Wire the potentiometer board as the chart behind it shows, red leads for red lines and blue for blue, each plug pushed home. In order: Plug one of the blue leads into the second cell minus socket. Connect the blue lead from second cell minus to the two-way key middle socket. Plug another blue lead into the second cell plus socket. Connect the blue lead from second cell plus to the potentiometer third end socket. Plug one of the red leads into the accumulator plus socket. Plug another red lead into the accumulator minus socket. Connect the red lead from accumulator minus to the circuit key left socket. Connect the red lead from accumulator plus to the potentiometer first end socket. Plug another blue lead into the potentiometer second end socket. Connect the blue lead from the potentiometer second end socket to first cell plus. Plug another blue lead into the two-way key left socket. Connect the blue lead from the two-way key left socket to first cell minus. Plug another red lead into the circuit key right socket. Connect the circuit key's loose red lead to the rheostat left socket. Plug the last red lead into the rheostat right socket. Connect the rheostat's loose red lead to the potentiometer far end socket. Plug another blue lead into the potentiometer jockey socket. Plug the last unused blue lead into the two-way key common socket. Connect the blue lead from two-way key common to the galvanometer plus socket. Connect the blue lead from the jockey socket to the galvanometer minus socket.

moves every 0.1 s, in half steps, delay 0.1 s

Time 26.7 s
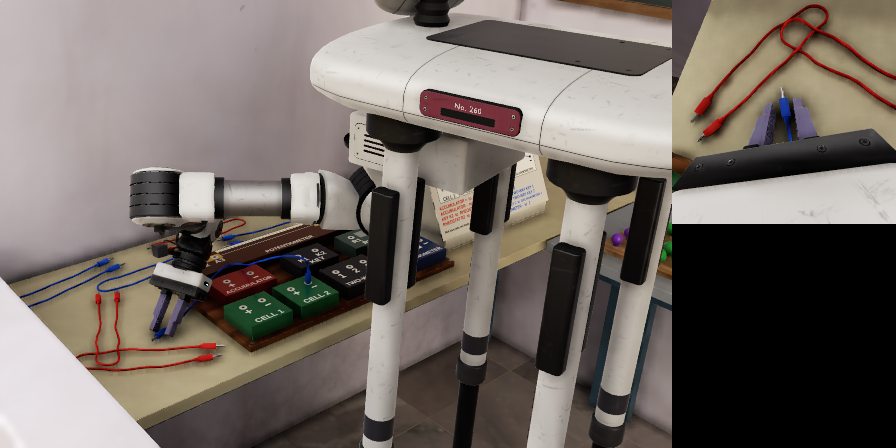C525 R420715583470572437410500543024e434625544

hold
hold
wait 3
R503472499503502499500
R508440501506508496500
R512414507514526490500
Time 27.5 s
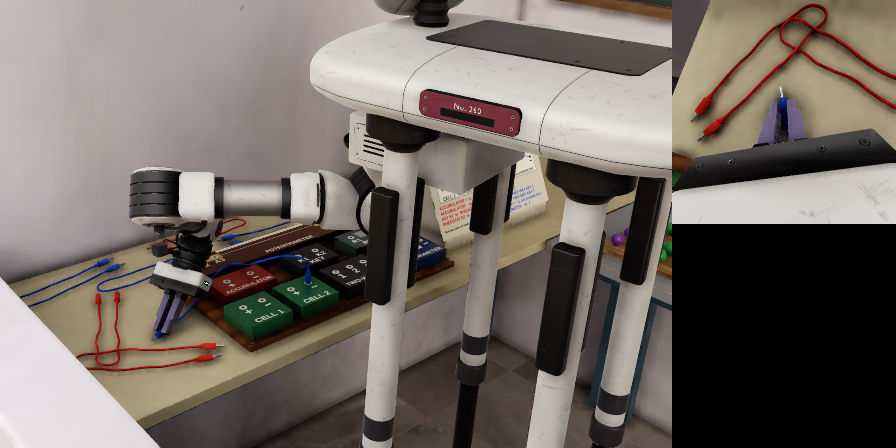C525 R420713583470572438410500544010e434624543

R522410515523546485500e529428423
R531412524527556480500
R542416531526560476500
R556418538523560472500
R569422545520560469500
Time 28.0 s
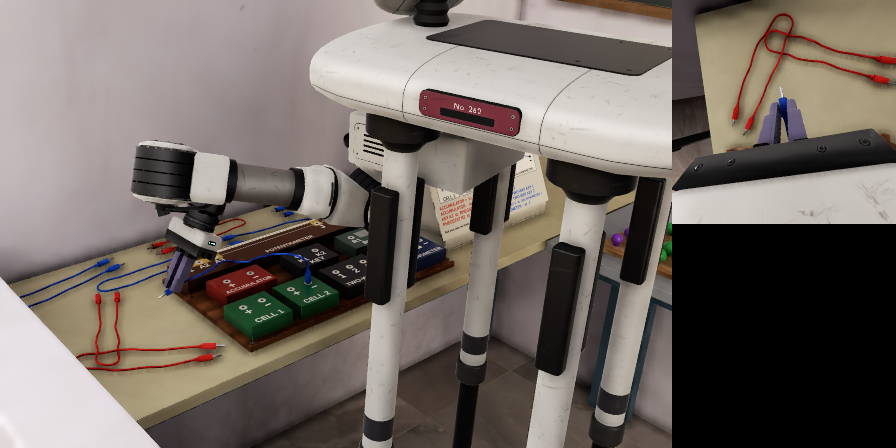C525 R427690588463587467434500575010e442606524

R577430550516560468500
R586440555514558467500
R593450560511556466500
R597458562506556466500
R598468562502556467500
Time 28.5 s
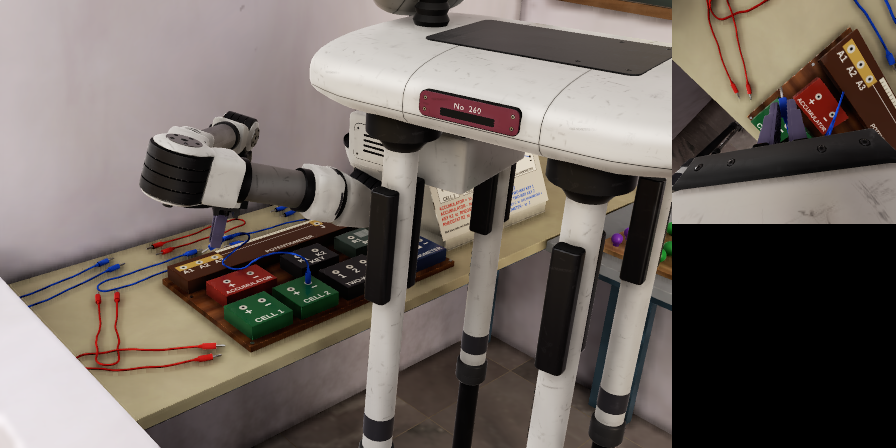C525 R448673602480598496482500598010e447602516

R602476564498554465500
R604486564495554466500
R605496562493554467500e458538608
R601504561488554468500
R600512558484554468500
